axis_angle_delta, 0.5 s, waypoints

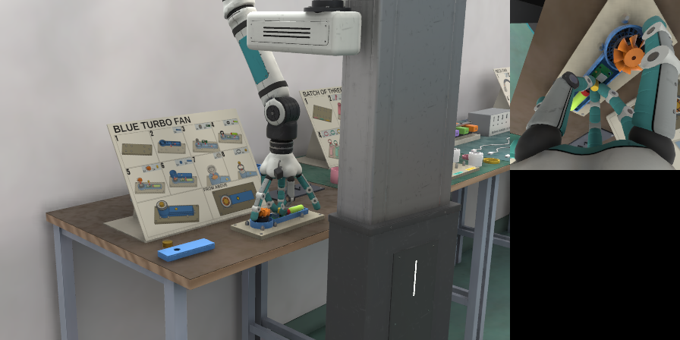R 243 46 42, 0 0 -100, 99 -11 0, 6, tips 0 -12 146, 95 -31 142, 6 9 146, -6 8 146, -94 -30 143. Base. Camera -951 1024 518, 78 -58 -24, -60 -80 1

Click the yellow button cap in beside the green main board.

position: 0.0 -0.1 0.5; rotation: -0.65 0.76 -0.04 0.3; gripper: 0.0; thumb: 0.0 1.7 -1.0; index: -0.6 0.2 0.3; middle: -1.0 -1.3 -1.0; ring: 1.0 -1.4 -1.0; little: 0.0 0.0 0.0
base: 0.0 0.0 0.0
